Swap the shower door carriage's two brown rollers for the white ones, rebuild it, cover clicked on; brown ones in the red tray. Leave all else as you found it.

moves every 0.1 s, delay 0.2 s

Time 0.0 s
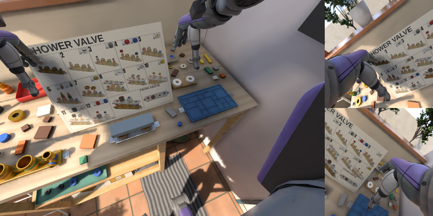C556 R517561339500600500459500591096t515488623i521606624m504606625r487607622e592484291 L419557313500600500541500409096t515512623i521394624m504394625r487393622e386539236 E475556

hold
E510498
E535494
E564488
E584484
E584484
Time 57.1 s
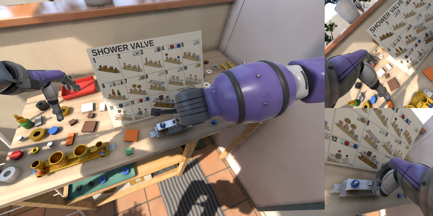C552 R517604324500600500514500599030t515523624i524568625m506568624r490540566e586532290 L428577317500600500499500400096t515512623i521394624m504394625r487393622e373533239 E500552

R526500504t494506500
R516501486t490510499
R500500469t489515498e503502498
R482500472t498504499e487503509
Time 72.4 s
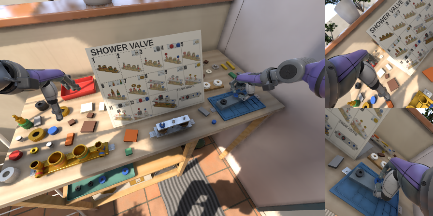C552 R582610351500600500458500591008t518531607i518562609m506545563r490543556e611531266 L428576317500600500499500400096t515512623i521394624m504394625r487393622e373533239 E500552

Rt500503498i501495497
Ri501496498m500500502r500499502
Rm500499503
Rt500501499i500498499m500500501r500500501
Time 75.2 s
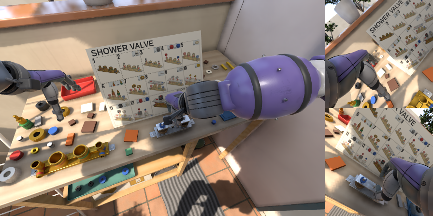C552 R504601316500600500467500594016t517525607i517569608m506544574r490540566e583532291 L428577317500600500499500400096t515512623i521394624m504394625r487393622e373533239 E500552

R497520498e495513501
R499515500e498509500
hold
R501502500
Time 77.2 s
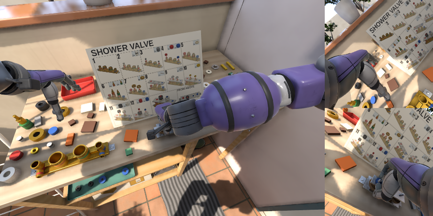C552 R499609314500600500467500595008t518530606i518562608m507544572r490541564e580537293 L428577317500600500499500400096t515512623i521394624m504394625r487393622e373533239 E500552

R505482502t500502499i501495498m500500497
R514485507500499500500t500501499m500500497r500501497
R529490514m500500497e529487485
R540495518500499500500e535487479
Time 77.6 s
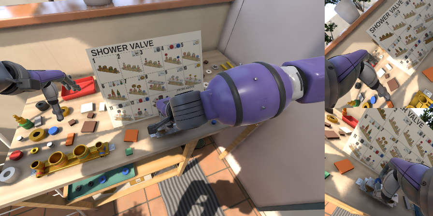C552 R502602316500600500467500594008t518530607i518562608m507544568r490541560e584532291 L428577317500600500499500400096t515512623i521394624m504394625r487393622e373533239 E500552

R544498520499498500500m500500499e537490475
R546499522t499502499e534490474
R547500522500498500500t499503498i501495497m500500499r500501499e531492473
R546499521t499504498i501494497m500501498r500501498e525493475
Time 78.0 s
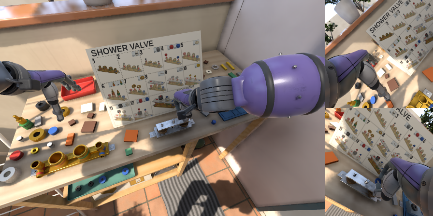C552 R521601324500600499465501594008t518530607i518562608m507544566r490542559e598528281 L428577317500600500499500400096t515512623i521394624m504394625r487393622e373533239 E500552

R548500522500499500500i501493497e522493476
R546500521500498500500t499505497m500501498r500501498e519494478
R547500522500498500500e515495481
R547500522500498500500i502492496e511495485
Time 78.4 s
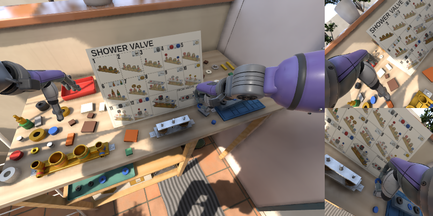C552 R541601333500600500462500593008t518530607i518562608m507545564r490543557e608525270 L428576317500600500499500400096t515512623i521394624m504394625r487393622e373533239 E500552

R547499522t500505497m500500499e508494488
R546503521500498500500
R546506522
R538515517500498499500
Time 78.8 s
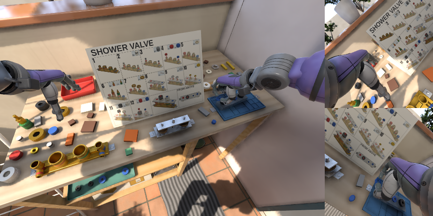C552 R562601343500600500460500592008t518530607i519562609m507545563r490543556e612523265 L428577317500600500499500400096t515512623i521394624m504394625r487393622e373533239 E500552

R526522512
R515526507
R506523503
R501514500
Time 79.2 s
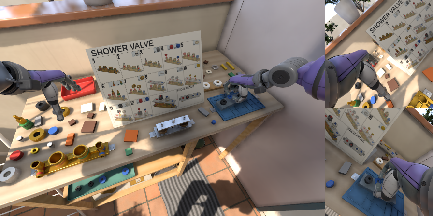C552 R574610348500600499458501591008t518530607i519562609m507545563r490543556e611527266 L428577317500600500499500400096t515512623i521394624m504394625r487393622e373533239 E500552

R500506499t499503498i500494497
R500501500t499501499i500496498m500500501
Rm500499502r500499502
Rm500499503
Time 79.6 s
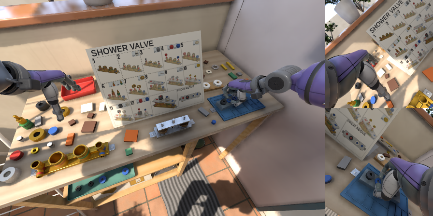C552 R574613348500600500458500591008t518530607i518562608m507545563r490543556e611529267 L428577317500600500499500400096t515512623i521394624m504394625r487393622e373533239 E500552

R500501500500499500500i501498499m500500501r500500501
Rt500501500i500500501m500501498r500501499
Rt500499500i500501500e499497502
Rt500498500i499502500
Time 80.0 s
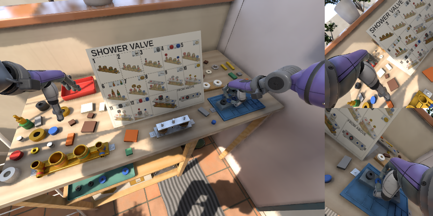C552 R574613348500600500457500590008t518530607i518562608m507545564r490543558e610529267 L428577317500600500499500400096t515512623i521394624m504394625r487393622e373533239 E500552

R500494500t500497501i499503500
R500483500t500496500i499505500m500499501r500499500
R492475496500501501500t499493500i499508500m500499505r500498504
R479473490500502501500t499495499i499506499m500498507r500497507e506494491
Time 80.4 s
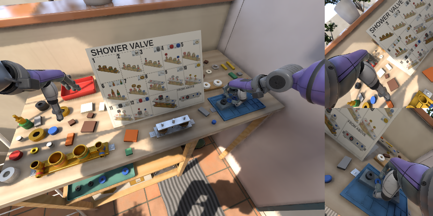C552 R574610348500600500458500591013t518527607i517565608m507545563r490543557e611527266 L428576317500600500499500400096t515512623i521394624m504394625r487393622e373533239 E500552

R468478485500502500500m500498507
R460488481500502500500m500500506r500499505
R455495479500502500500m500501505
R453499478500502500500r500500502
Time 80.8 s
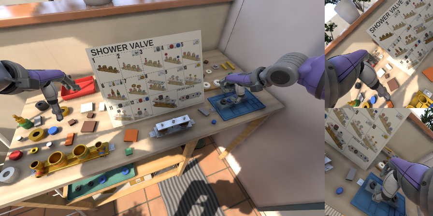C552 R562601342500600500460500592020t517522606i517571608m507543571r490540564e612524264 L428576317500600500499500400096t515512623i521394624m504394625r487393622e373533239 E500552

R454500478500502500500
R454501478499502500500e488502517
R454500478499502500500e485501520
R453500478500502500500e482504522
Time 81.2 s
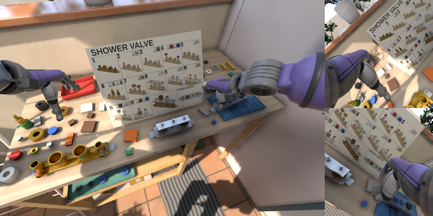C552 R542601333500600500463500593020t517522606i517571608m507544574r490540566e609526269 L428576317500600500499500400096t515512623i521394624m504394625r487393622e373533239 E500552

R455501479500502501500e478509523
R454501478500502501500e474509525
R457504479e471509525
R461508481500501500500
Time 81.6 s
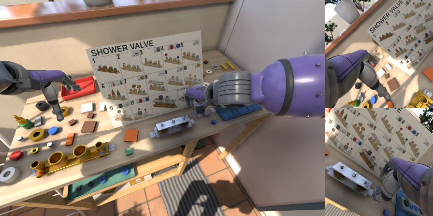C552 R522601324500600500466500594020t517522606i517571608m507544574r490540566e599529280 L428577317500600500499500400096t515512623i521394624m504394625r487393622e373533239 E500552

R473514487
R488519494500501500500
R498521499
R501521500
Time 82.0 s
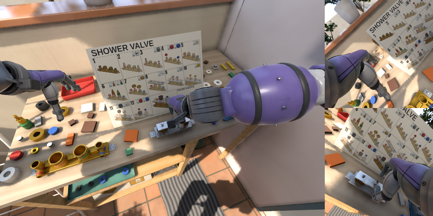C552 R510608318500600500468500595020t517522606i517571608m507544574r490540566e590535287 L428577317500600500499500400096t515512623i521394624m504394625r487393622e373533239 E500552

R500516500
R500508500
hold
Rm499499500
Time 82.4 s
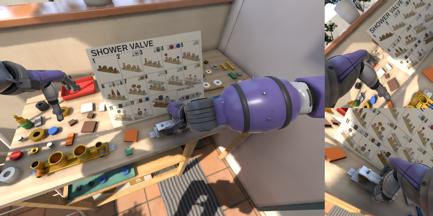C552 R510613318500600500468500595020t517522606i517571608m507544574r490540566e589540286 L428577317500600500499500400096t515512623i521394624m504394625r487393622e373533239 E500552

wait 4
Rt501505500i501495500
hold
Ri501495500
Ri500495500
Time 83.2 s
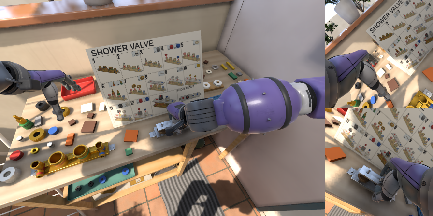C552 R510613318500600500468500595017t517524606i517569608m506543574r490540566e589540286 L428577317500600500499500400096t515512623i521394624m504394625r487393622e373533239 E500552

Rt500500499i500498499
Rt500505498i501493497m501500497r500500498
Rt500507497i501493496r500500497
Rm501500497
R500496500t501509497i502491497m500500497r500500497e499494502
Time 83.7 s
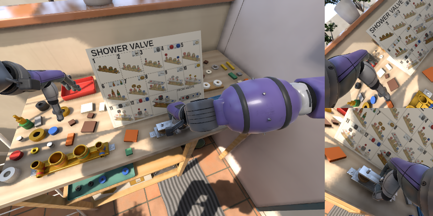C552 R510613318500600500468500595013t517526606i518565607m506543573r490540565e589540286 L428577317500600500499500400096t515512623i521394624m504394625r487393622e373533239 E500552

R500490500m500500497r500500497
R499485500m500500497
R500484500m500500497r500501497
R502483501t500504499i500494498m500500497
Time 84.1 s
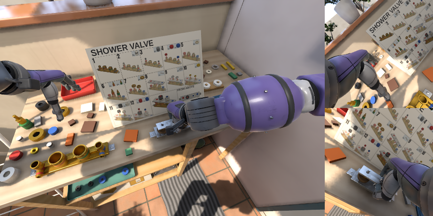C552 R510610318499600500467500595012t518528606i518565608m506543569r490540561e590537287 L428576317500600500499500400096t515512623i521394624m504394625r487393622e373533239 E500552

R505483502m500500497r500501497
R515485507500499500500m500500497
R530489514500498500500t500504498i501493497r500501498e522486483
R541493520500498500500e530485476
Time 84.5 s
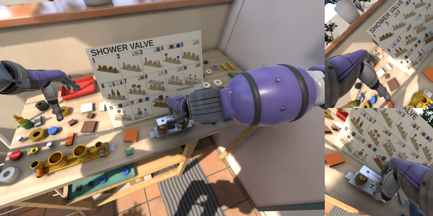C552 R511603319500600500467500595012t518528607i517566608m507543566r490541558e593532285 L428576317500600500499500400096t515512623i521394624m504394625r487393622e373533239 E500552

R546497522499498500500t500505498m500501499r500501499e528489474
R549500523499498500500t500506497i501491496r500501499e525492474
R548500524500498500500t500508497i502490495m500501499e520493477
R548500523t500509497i502489495m500501499e517495479
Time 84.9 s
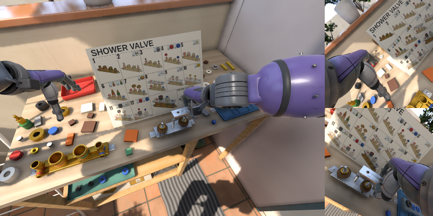C552 R529601327500600499464500593012t518528606i517565608m507544564r490542556e605527274 L428577317500600500499500400096t515512623i521394624m504394625r487393622e373533239 E500552

R549499523501499500500t500510496i502488494e514495481
R549500523500498500500t501511495i502487494e510494486
R549499524500498500500
R548501523500498499500
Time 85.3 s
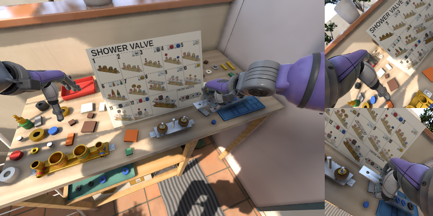C552 R551601337499600500462500593012t517528606i517565608m507545563r490543556e611525266 L428577317500600500499500400096t515512623i521394624m504394625r487393622e373533239 E500552

R549503524501498499500
R542511520501498500500
R532520515500498500500
R519523509
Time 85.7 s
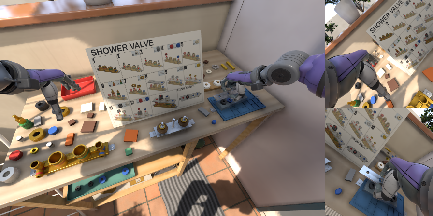C552 R574603348499600500459500591012t518528606i517565608m507545563r490543556e613526264 L428576317500600500499500400096t515512623i521394624m504394625r487393622e373533239 E500552

R508522504e495508507
R501515501e496503505
Rt500507498i502491496
Rt500503499i501494498
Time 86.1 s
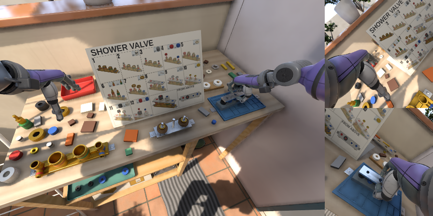C552 R579611350500600499458500591012t518528606i517565608m507545563r490543556e611530267 L428576317500600500499500400096t515512623i521394624m504394625r487393622e373533239 E500552

hold
Rt500504498
R500500500500499500500t500502499i501496498
Rt499500500i500499500
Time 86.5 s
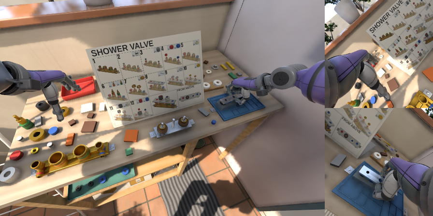C552 R579612350500600500458500591013t518528607i517566608m507545563r490543556e611530267 L428577317500600500499500400096t515512623i521394624m504394625r487393622e373533239 E500552

Rt500499500i500501500
Rt500498500i500501500
R500494500t500497499i500502499
R499482499t500497500i500502499
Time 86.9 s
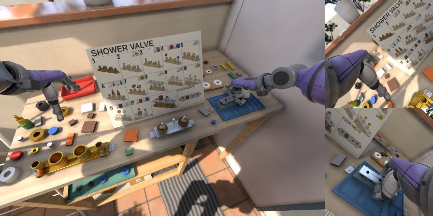C552 R579612350500600500457500590015t517527607i517567609m507545563r490543556e611530267 L428577317500600500499500400096t515512623i521394624m504394625r487393622e373533239 E500552

R491474495500501500500
R476473488500502500500m500499505r500498504
R462481481500502500500t500501500m500499506r500499505
R454490477500503500500m500500506r500499505
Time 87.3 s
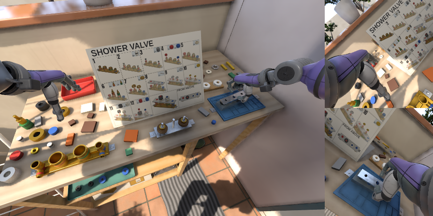C552 R576605349500600500458500591019t518523607i517569608m507545563r490543556e612526264 L428577317500600500499500400096t515512623i521394624m504394625r487393622e373533239 E500552

R451497476m500500506r500499506e496496506
R449499475500502500500m500500505e494499509
R451500475499503500500m500499504r500499504e491503513
R451501475499503501500e488505517
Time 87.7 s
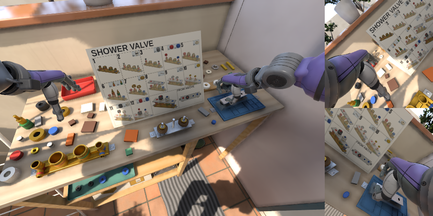C552 R553601338500600500462500592017t518524607i517569608m507544572r490541564e611524266 L428577317500600500499500400096t515512623i521394624m504394625r487393622e373533239 E500552

R450502475500502500500m500500501e483506522
R451500476500502500500r500500501e480506524
R454504477500502501500e478509524
R463511481500502501500
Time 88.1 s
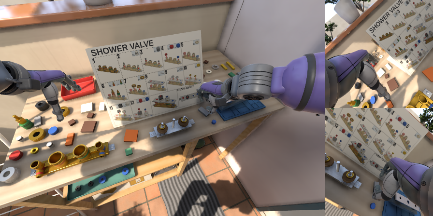C552 R534600329501600500465500594017t518525607i517569608m506544574r490540565e605526274 L428576317500600500499500400096t515512623i521394624m504394625r487393622e373533239 E500552

R477517488
R489521495
R498522499
R501522500
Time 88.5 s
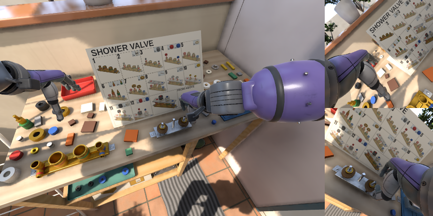C552 R521606322500600500467500594017t518525607i517569608m506544574r490540566e598532281 L428577317500600500499500400096t515512623i521394624m504394625r487393622e373533239 E500552

R501516500
R500507500500500500500
Re498497502
R500500500
